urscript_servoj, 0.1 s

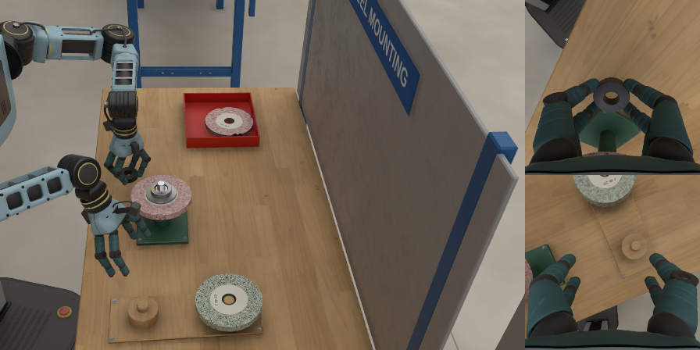R joints 107 55 -108 114 -106 72 -23, 531 -213 147, 43 -4 -90, -8 -100 0, 98, tips 19 -57 131, 19 57 131, -19 57 131, -19 -57 131. L joints 75 44 -82 117 -102 92 127, 404 125 65, 0 0 -100, 57 82 0, 31, tips 19 22 131, 19 -25 131, -19 -25 131, -19 22 130. Torso joints 707. Base. Camera 917 -1114 1199, -9 76 -65, 98 19 8
servoj([1.8728, 0.9516, -1.8800, 1.9861, -1.8521, 1.2515, -0.3977]) # right
rq_move(31) # right
set_thumb([0.019, -0.057, 0.131]) # right
set_index([0.019, 0.057, 0.131]) # right
set_middle([-0.019, 0.057, 0.131]) # right
set_ring([-0.019, -0.057, 0.131]) # right
servoj([1.3014, 0.7678, -1.4391, 2.0412, -1.7752, 1.6037, 2.2158]) # left
rq_move(184) # left
set_thumb([0.019, 0.022, 0.131]) # left
set_index([0.019, -0.025, 0.131]) # left
set_middle([-0.019, -0.025, 0.131]) # left
set_ring([-0.019, 0.022, 0.130]) # left
set_torso([0.707])
set_base([0.000, 0.000, 0.0000])

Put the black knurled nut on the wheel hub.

servoj([1.8731, 0.9520, -1.8797, 1.9856, -1.8512, 1.2515, -0.3988]) # right
servoj([1.4298, 0.6817, -1.3649, 1.9504, -1.6352, 1.7183, 2.4549]) # left
rq_move(219) # left
set_thumb([0.019, 0.013, 0.128]) # left
set_index([0.019, -0.013, 0.128]) # left
set_middle([-0.019, -0.014, 0.128]) # left
set_ring([-0.019, 0.014, 0.128]) # left
set_base([0.000, 0.000, 0.0001])
